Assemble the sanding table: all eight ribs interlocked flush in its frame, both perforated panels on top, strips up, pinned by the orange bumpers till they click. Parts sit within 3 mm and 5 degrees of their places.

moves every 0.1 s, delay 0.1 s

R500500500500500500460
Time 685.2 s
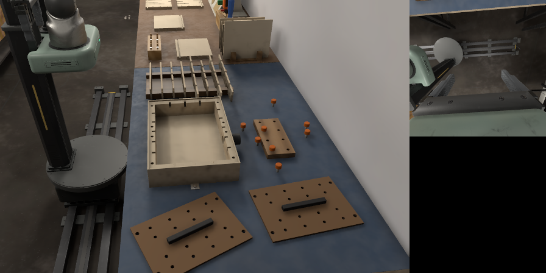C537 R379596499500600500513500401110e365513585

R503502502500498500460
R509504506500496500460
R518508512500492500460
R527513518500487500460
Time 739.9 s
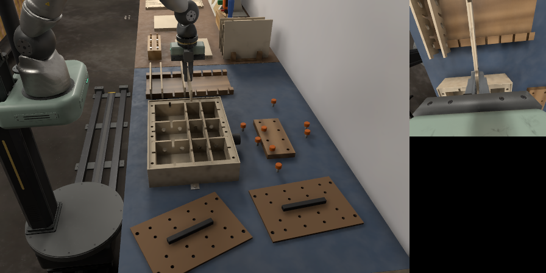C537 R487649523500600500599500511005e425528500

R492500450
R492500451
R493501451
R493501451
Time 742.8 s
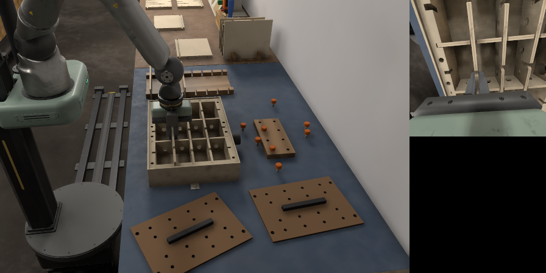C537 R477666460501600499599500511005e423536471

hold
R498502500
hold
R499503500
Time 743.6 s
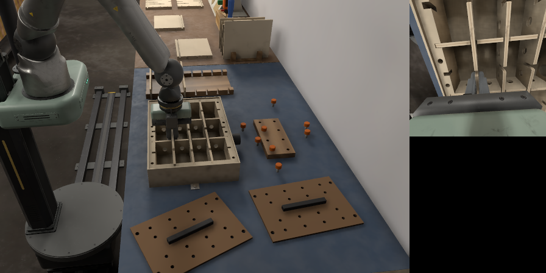C537 R477668460500600500599500511005e423537470

R500503500
R500505500
R500505500
R500503500500500500519
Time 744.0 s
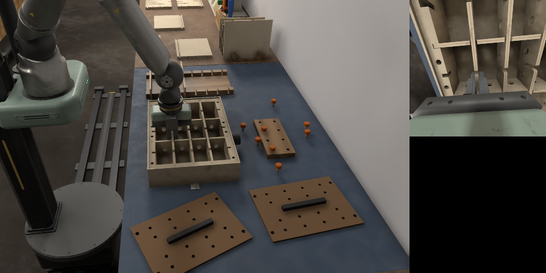C537 R477669461500600500599500511005e424537469

hold
hold
hold
hold
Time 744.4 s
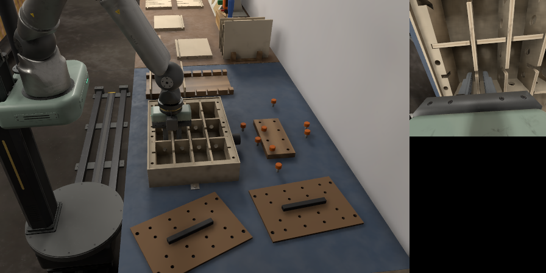C537 R477670461500600500599500511024e424538469

hold
R500493500
R500485500
R500473501
R499465505
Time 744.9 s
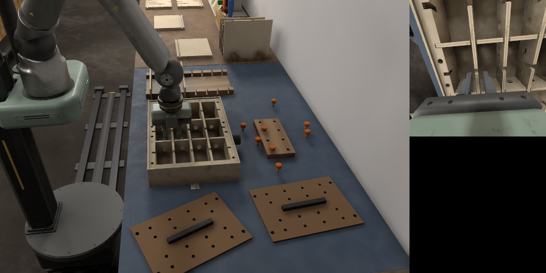C537 R477666460500600500599500511024e422536470

R497466515
R495474525
R494485537
R492494545
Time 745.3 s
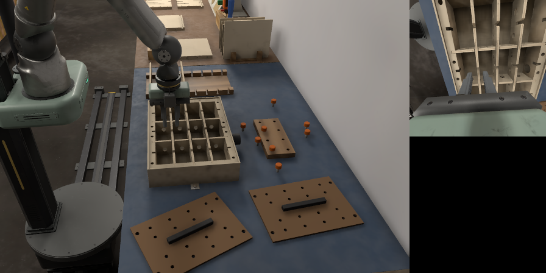C537 R476652467501600500599500511024e414528477

R492499550
R491500550
R491500550
R491501551
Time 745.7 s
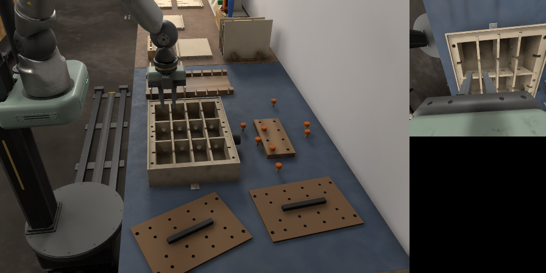C537 R472651488500600500599500511024e413524487

R491501551
R491501550
R491501550
R491501550
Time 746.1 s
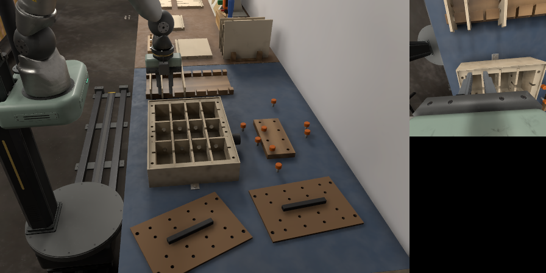C537 R468651511500600500599500511024e414522497

R491500550
R491501550
R491501550
R491502548
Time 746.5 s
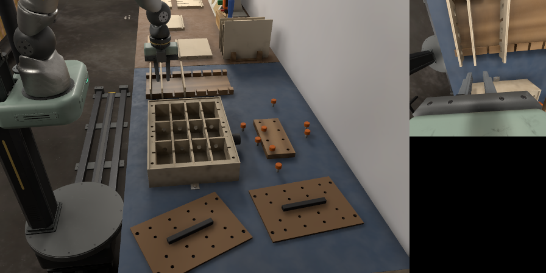C537 R464651533500600500599500511024e415522507

R493504542
R495507534
R496508521
R498507509
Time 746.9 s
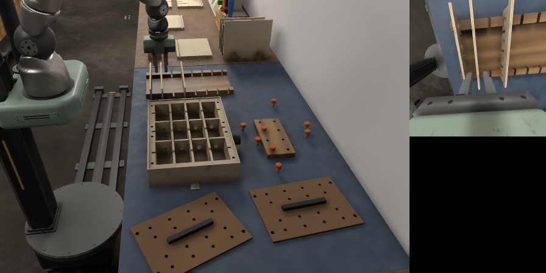C537 R461653552500600500599500511024e419524515

R500504502
hold
R500500500
hold
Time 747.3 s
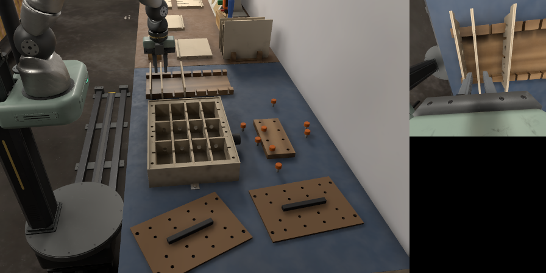C537 R461655554500600500599500511024e420525517

hold
R500506500
R500512500
R500519500
R500524500
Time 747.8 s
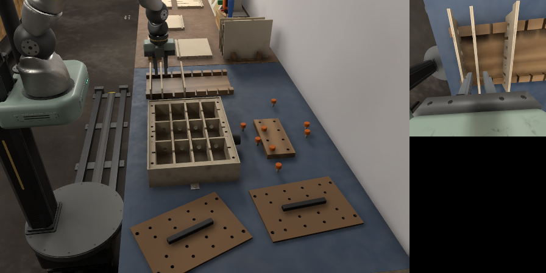C537 R461659554500600500599500511024e422526518

R500525500
R500522500
R500515500
R500509500
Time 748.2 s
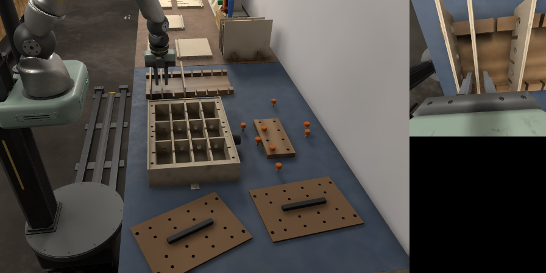C537 R461669554500600500599500511024e429531522

hold
hold
hold
R500500500500500500476
hold
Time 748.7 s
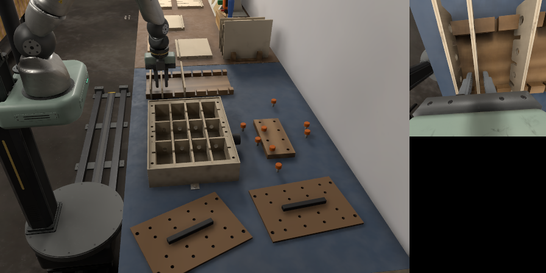C537 R461671554500600500599500511024e431533523

hold
hold
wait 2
R500493500
R500484499
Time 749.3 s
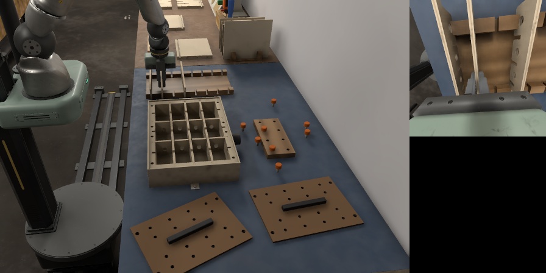C537 R461671555500600500599500511005e431533523

R500471499
R501462498500501500500
R502461490500504500500
R504467481500508501500
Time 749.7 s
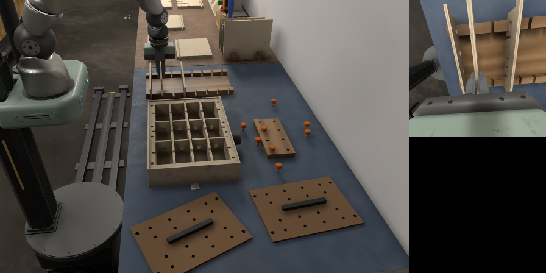C537 R461659554501600500599499510005e423526518

R507478470500513501500
R509490461500516500500
R510497456500517500500
R510500455500518500500
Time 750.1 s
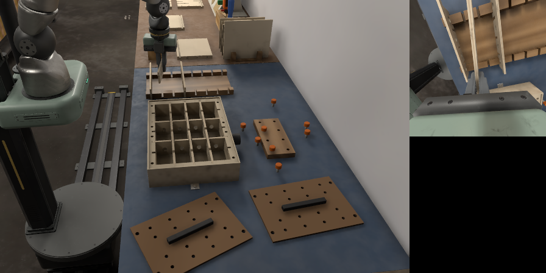C537 R464649541500600500600500492005e414521511

R511501455500518500500
R511500455500518500500
R510500455500518500500
R510501455499518500500
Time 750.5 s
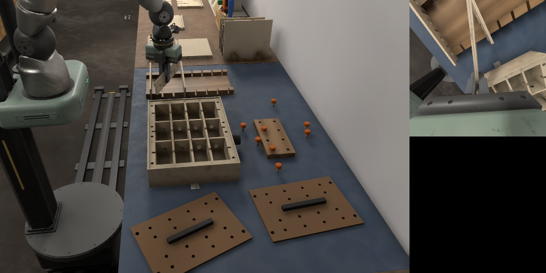C537 R468649521500600501594500465005e413521504

R510501455499519500500
R510500455500519500500
R510500455500518500500
R511501455500518500500
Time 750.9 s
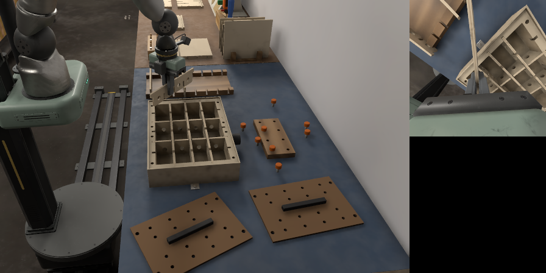C537 R473649501500600501580500439005e414522498

R511501455500518500500e506506482
R510501455499518499500e506507482
R510501454499518499500
R510500455500518500500
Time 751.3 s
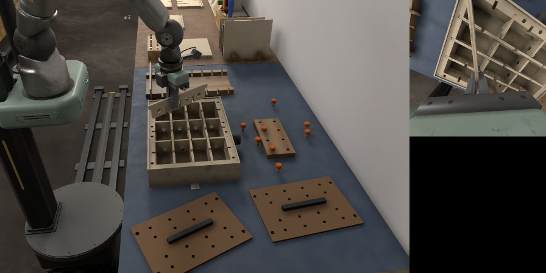C537 R477649480500600500560500420005e416524491

R511500455500518500500
R511501455500518500500
R510502456500518500500
R509503457499517500500
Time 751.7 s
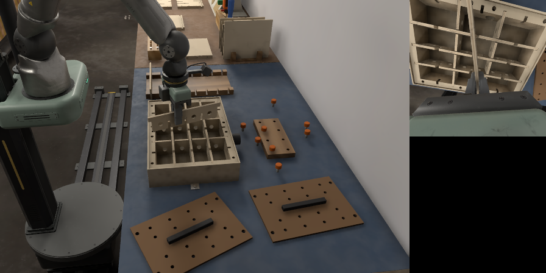C537 R482650460500600501535501406005e420529483

R508507464499514499500
R506511473500511499500
R504510485500507500500
R502508494
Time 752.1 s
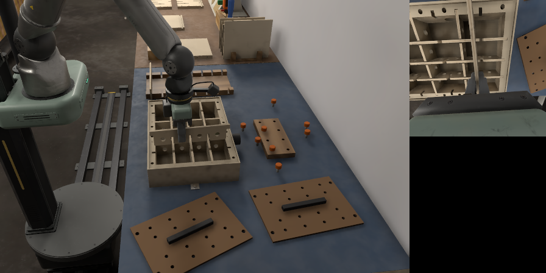C537 R485653444501600500513500401005e425534476

hold
hold
R500500500
R500500500
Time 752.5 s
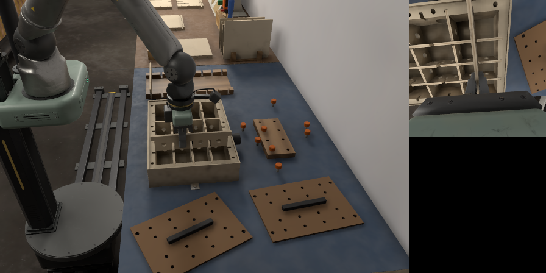C537 R486655443501600500511500401005e426536475

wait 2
R500506500
R501513500
R501517500
R500517500
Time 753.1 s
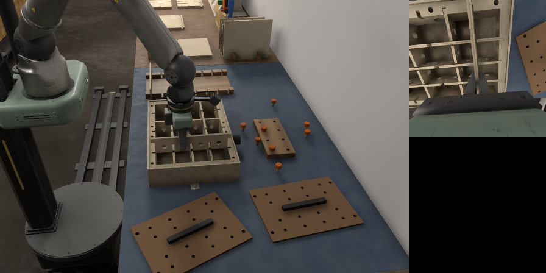C537 R486658443501600500511500401005e427537475

R500514500
R500511500
R500508499
R500506499
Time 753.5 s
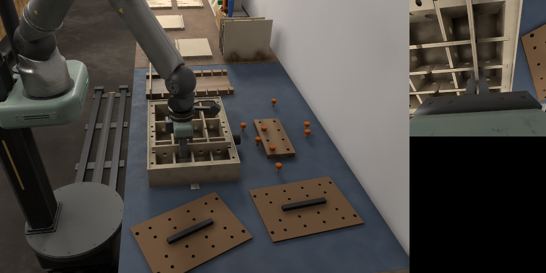C537 R486664442501600500511500401005e430540473

R500504499
R500503500
hold
R500502502
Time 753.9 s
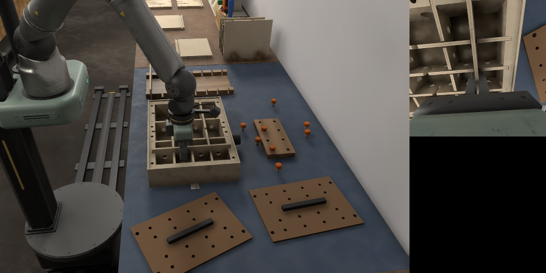C537 R486666442501600500511500401005e431541472

R500502503
R499502503
hold
R500501502
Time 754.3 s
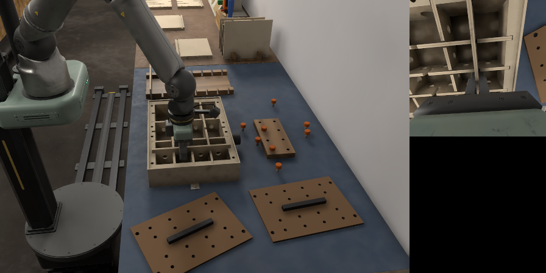C537 R486666443501600500511500401005e431541473

R500503501
R500504500
hold
hold
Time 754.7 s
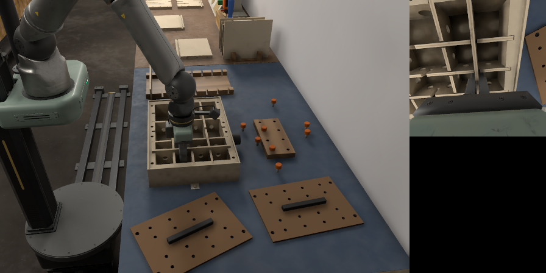C537 R486667443501600500511500401005e432542472

R500500500
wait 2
R500503500
R500506500
R500505500
R500503500500500500519
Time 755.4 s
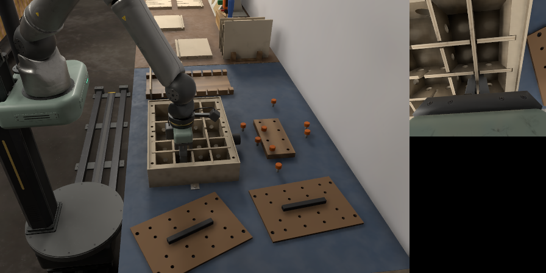C537 R486669443501600500511500401005e432543472

hold
hold
hold
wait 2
R500493500
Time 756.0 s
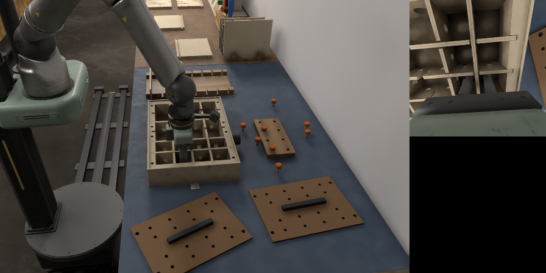C537 R486669443501600500511500401024e433543472

R500484500
R500473501
R500465505500498500500
R499466514500494500500
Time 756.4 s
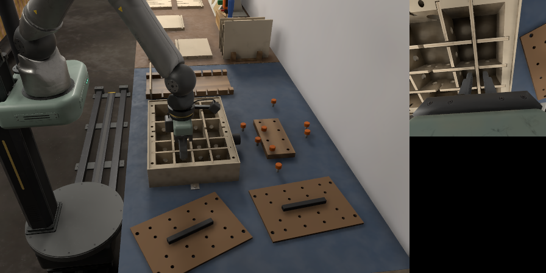C537 R486660443501600500511500401024e430540473

R499473524500490500500
R499485534500487500500
R499494541500484500500
R498499544500483500500
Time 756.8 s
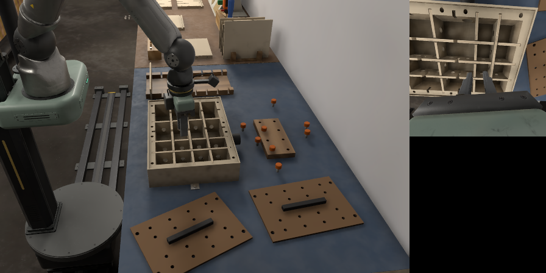C537 R485651455501600500528500404024e423532480

R498500545500482501500
R498500544500482501500
R498501545500482500500
R498501544500483500500
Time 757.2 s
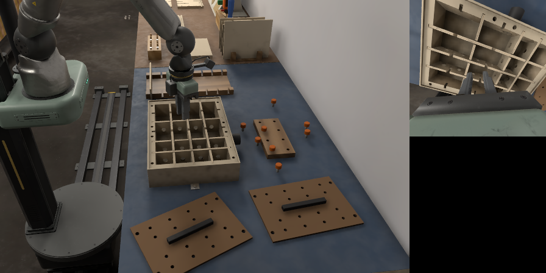C537 R484651475500600500553500415024e422528488

R498501545500483500500
R498501544501483500500
R498500544501482500500
R499500544500482500500
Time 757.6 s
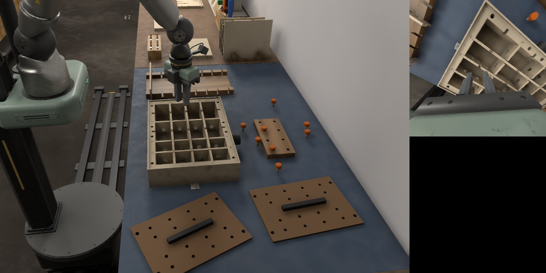C537 R484651495501600500574500432024e421526494

R498501545500483500500
R498501545500483500500
R499500544500482500500
R499500544500482500500
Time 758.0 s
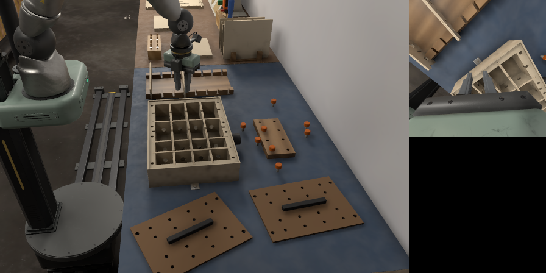C537 R483651515501600500589500455024e423526501

R498501545500483500500
R498501545500483500500
R498501544500483501500
R498501544500482501500
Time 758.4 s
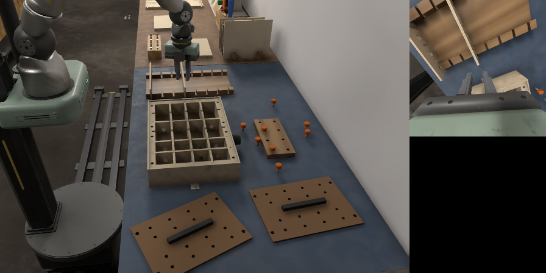C537 R482651535500600500598500481024e425527507

R499501543500483500500
R498504537500485500500
R499507530501488500500
R500508519501493500500
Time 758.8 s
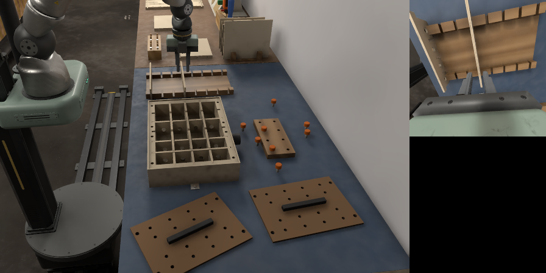C537 R482653553500600499600500506024e429530514

R500507509500497499500
R499504504
R499501501500499500500
R500500499
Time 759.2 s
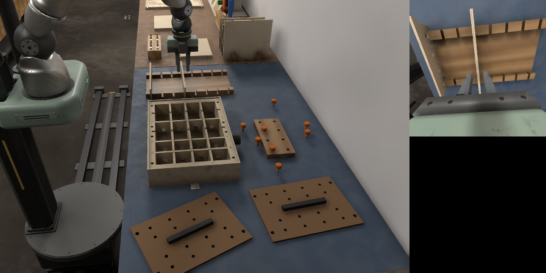C537 R482655557500600500599500510024e432532517

hold
hold
R500506500
R500513500
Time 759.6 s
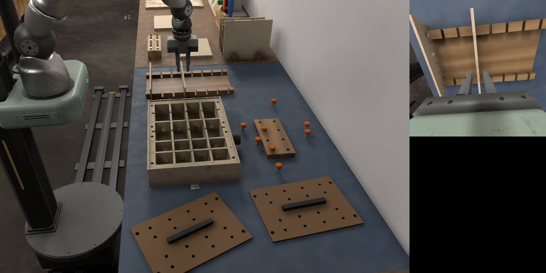C537 R482655557500600500599500511024e432533517

R500519500
R500524500
R500525500
R500522500
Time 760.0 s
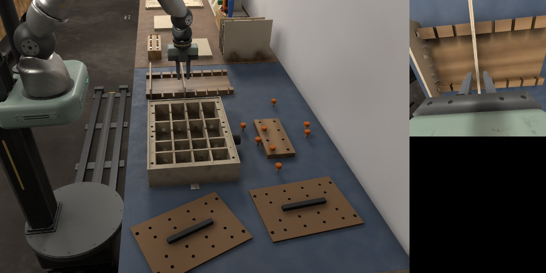C537 R482665557500600500599500511024e436536518

R500515500
R500509500
hold
hold
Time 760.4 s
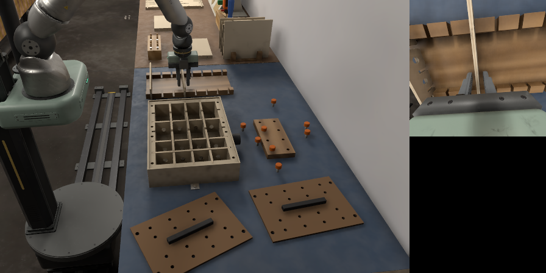C537 R482671557500600500599500511024e440540520

R500500500500500500476
hold
hold
hold
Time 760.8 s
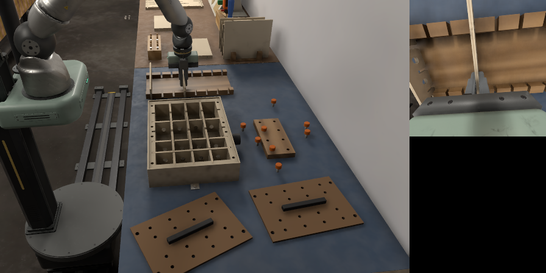C537 R482671557500600500599500511005e440540520

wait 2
R500493500
R500484500
R500471499500501500500
R500462498
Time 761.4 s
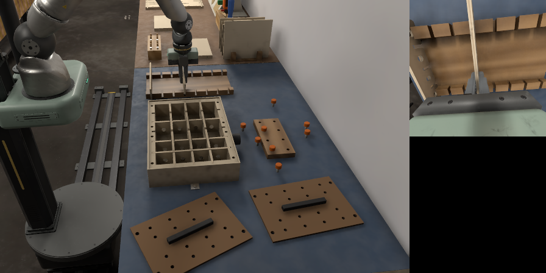C537 R482666556500600500599500511005e438538520

R500461492500504500500
R500467484500508500500
R501479475500513501500
R501489469501516501500
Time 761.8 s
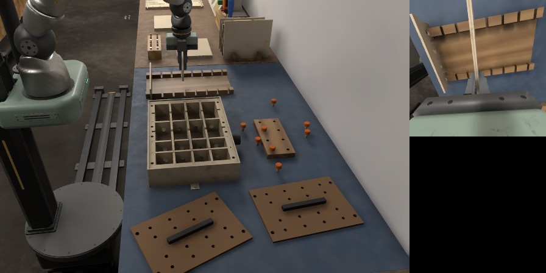C537 R482650551501600500600499502005e428530515

R501496465500518500500
R500499464500518500500
R500501465500518500500
R501501464500518500500
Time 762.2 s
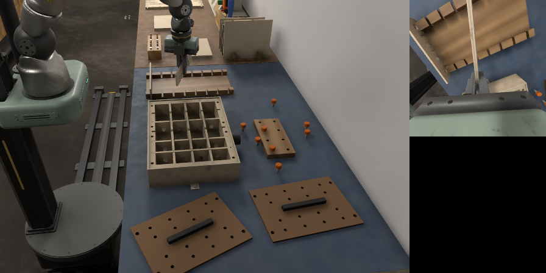C537 R482648536500600500597500474005e424526509

R501500464500518500500
R500501464500518500500
R500501464499518500500
R501500465499518500500
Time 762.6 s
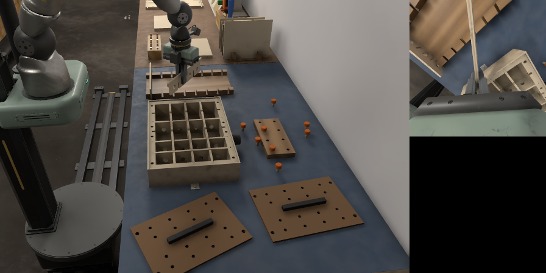C537 R482649520500600500586500448005e421525505

R501500464500518500500
R501500464500518500500
R501501464500518500500
R501501465500518500500
